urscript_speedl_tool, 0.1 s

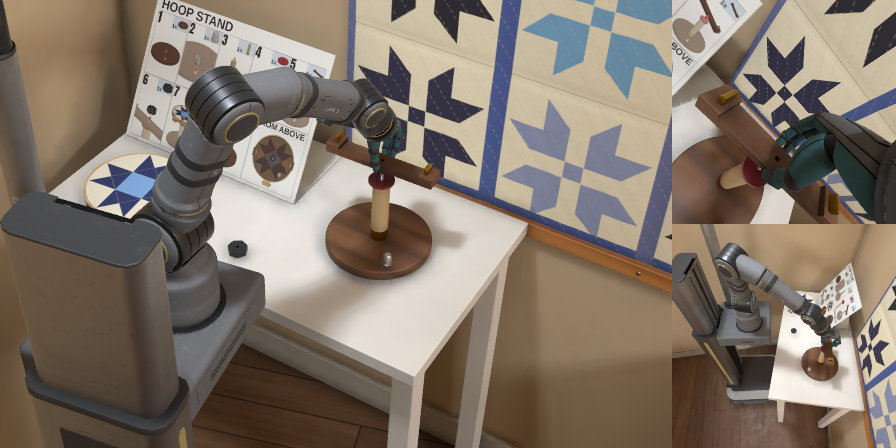R 99 1222 1557, 0 100 0, 51 0 86, 31, tips 14 17 104, 20 60 105, 6 60 105. Base. Camera 1425, 1 66 75, 100 -1 0

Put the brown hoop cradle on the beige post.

speedl(in_tool([0.003, 0.003, 0.026, -0.05, 0.02, -0.11]), a=5)
rq_move(206)
set_thumb([0.000, 0.000, 0.000])
set_index([0.000, 0.000, 0.000])
set_middle([0.000, 0.000, 0.000])
set_base([0.000, 0.000, 0.00])
